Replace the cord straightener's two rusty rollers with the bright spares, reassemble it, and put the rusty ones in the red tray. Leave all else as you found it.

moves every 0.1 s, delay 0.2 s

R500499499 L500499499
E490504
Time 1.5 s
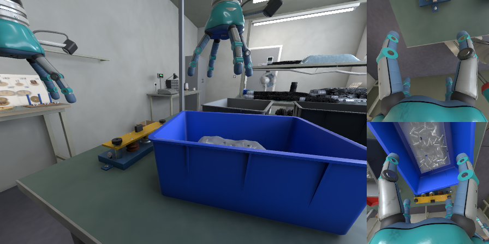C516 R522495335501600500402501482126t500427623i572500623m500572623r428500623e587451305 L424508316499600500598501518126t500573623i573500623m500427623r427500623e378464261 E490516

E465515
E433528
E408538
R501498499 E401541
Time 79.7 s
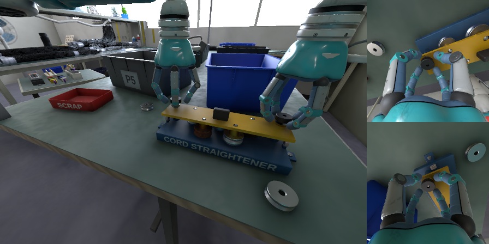C532 R549534306500600500401500511036t500475623i525500623m500525623r475500623e606474262 L495533327499600500600501491036t500525623i525500623m500475623r475500623e423480324 E522532

R500498499500553500500 L500498499500553499500
R500499499499553501500 L500498500500552499500
R499499499500553501500e500501500 L499498500501553500500
R500499499500553500500 L500499499501553500500
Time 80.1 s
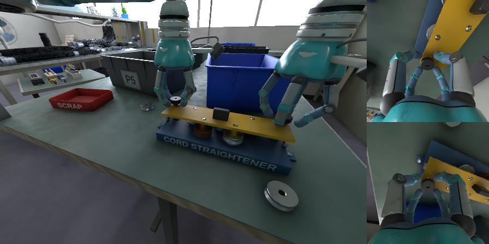C532 R549534306501600500437500578036t500475623i525500623m500525623r475500623e605474262 L495533327499600500565501424036t500525623i525500623m500475623r475500623e423479324 E522532

R500498499500553500500 L500499499500553500500
R500498500500553500500 L499499499500553500500
R500498500500541500500 L499498499500541500500
R499499499500520500500 L500498499500520500500
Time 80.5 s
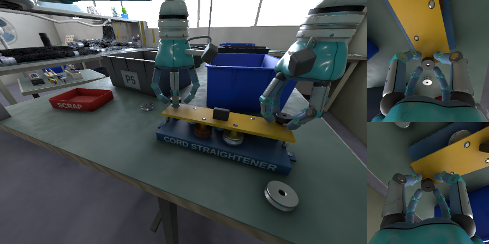C532 R549534306500600500510500599036t500475623i525500623m500525623r475500623e606475262 L495533327500600501493501400036t500525623i525500623m500475623r475500623e423477324 E522532

hold
hold
R500498499500500500500
hold
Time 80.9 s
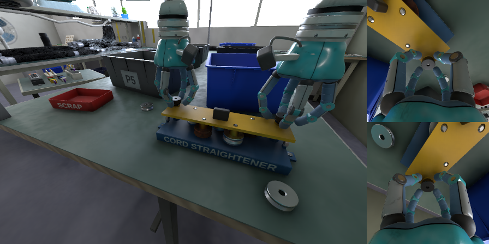C532 R549534306500600500546500589036t500475623i525500623m500525623r475500623e605476262 L495533327500600501456501410036t500525623i525500623m500475623r475500623e423477324 E522532

hold
hold
L499500499
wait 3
R500499500500499500500t500505500i495500500m500495500r504500501 Lt500496500i495500500m500505500r505500500
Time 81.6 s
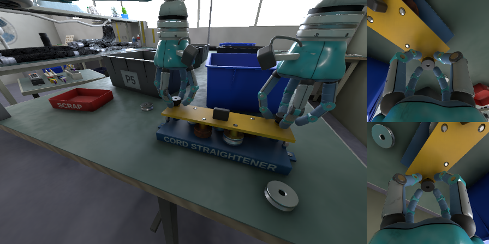C532 R549534306500600500546500589036t500475623i525500623m500525623r475500623e605476262 L495533327500600501457501410036t500525623i525500623m500475623r475500623e423477324 E522532

R500499500500498500500 L500498500500498500500
R499498499500497500500t500505500i495500500m500494500r504500500 L500498500500497500500t500495500i495500500m500505500r505500500
R499498499500496500500t500505500i494500500m500494500r506500500 L500498499500496500500t500496500i495500500m500505500r505500500
R500498499500493500500t500499500i495500500m500494500r506500500 L500499499500493500500t500495500i495500500m500505500r505500500
R500499499500487500500t500499500i494500500m500499500 L500499499500487500500t500501500i495500500m500505500r505500500
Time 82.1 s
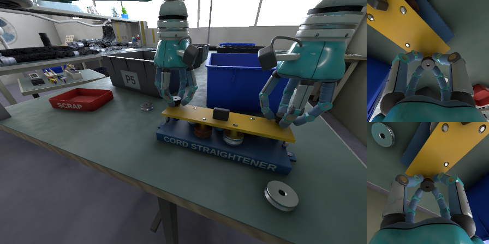C532 R549534306500600500545500590029t500479623i521500623m500521623r477500624e605476262 L495533327500600501458500409029t500521623i521500623m500478623r478500623e423477324 E522532

R500499499501472500500t500507497i492500496m500492496r507500496e502496499 L500499499500472500500t500495498i493500497m500507497r507500497
R500499499501457500500t500516493i479500488m500479488r519500489 L500499499500457500500t500486493i480500489m500519489r520500489
R500499499500449500500t500519490i474500483m500474484r525500484 L499499499500449500500t500477487i470500480m500530480r531500479
R500498499500448500500r524500486 L500499499500448500500t500476485i468500477m500532477r533500476
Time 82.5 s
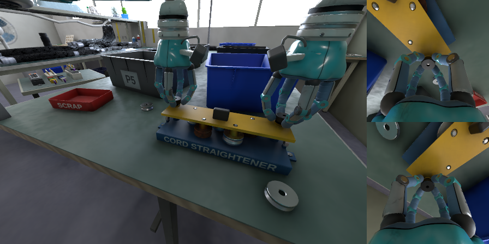C532 R549534306500600500522500597024t500480623i518500624m500518624r481500624e606475261 L495533327500600501481501402024t500520623i518500624m500482624r481500624e423477324 E522532

R500498499500447499500 L500498499500447500500m500531478r532500477
R500498499501447499500r524500486 L500498499500447500500t500478486
R500498499501447500500t500518490i474500484m500474484r524500485e499495501 L500498499500447500500
R500498500500447500500r525500485 L500498499500447500500
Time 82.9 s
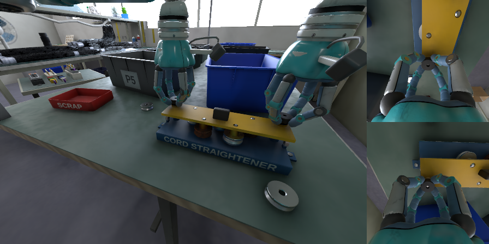C532 R549534306500600500449500586021t500482622i517500623m500517623r483500622e606475262 L495533327499600500554501416020t500517622i517500623m500483623r483500623e423479324 E522532

R500498500500447500500t500519490i473500483m500473483r526500484 L500498499500447500500
R500498500501447500500t500520489i471500481m500471481r527500483 L500498499500447500500
R500498500501447500500t500522487i469500478m500469478r530500480 L500498499500447500500
R500498500501447500500t500523486i467500477m500468477r531500479 L500498499500447500500
